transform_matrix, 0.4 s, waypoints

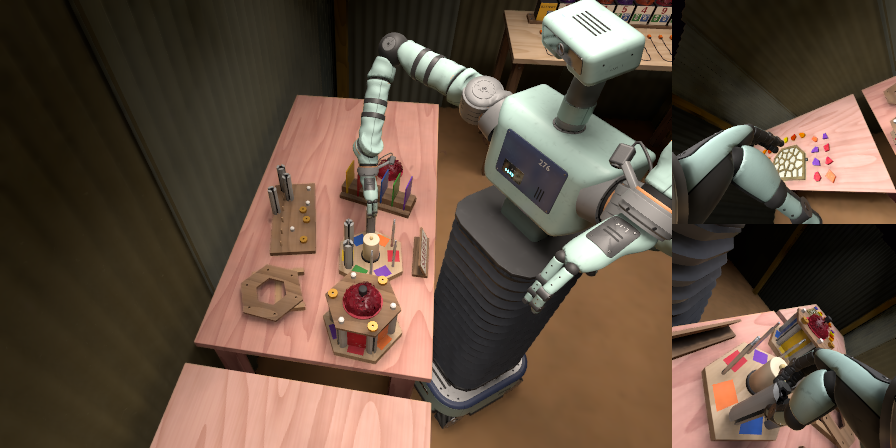R 324 -291 1011, 1 3 -100, 47 88 3, 22, tips 12 22 104, 21 56 105, 5 57 105. L 422 342 1529, 0 0 -100, -100 0 0, 81, tips 13 10 103, 18 -89 104, 3 -90 105. Base. Camera 791 481 1987, -27 -60 -76, -90 44 -3
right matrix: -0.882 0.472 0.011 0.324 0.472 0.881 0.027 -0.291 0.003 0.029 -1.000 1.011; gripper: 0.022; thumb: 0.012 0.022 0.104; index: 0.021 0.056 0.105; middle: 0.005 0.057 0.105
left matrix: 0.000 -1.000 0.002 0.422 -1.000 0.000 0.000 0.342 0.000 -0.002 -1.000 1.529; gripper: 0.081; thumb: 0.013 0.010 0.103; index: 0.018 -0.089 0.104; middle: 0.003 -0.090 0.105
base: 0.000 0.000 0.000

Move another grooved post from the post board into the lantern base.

right matrix: -0.881 0.472 0.015 0.324 0.472 0.881 0.025 -0.291 -0.001 0.029 -1.000 0.989; gripper: 0.007; thumb: 0.013 0.039 0.099; index: 0.019 0.048 0.103; middle: 0.005 0.048 0.102
left matrix: 0.001 -1.000 0.003 0.422 -1.000 -0.001 0.000 0.342 0.000 -0.003 -1.000 1.529
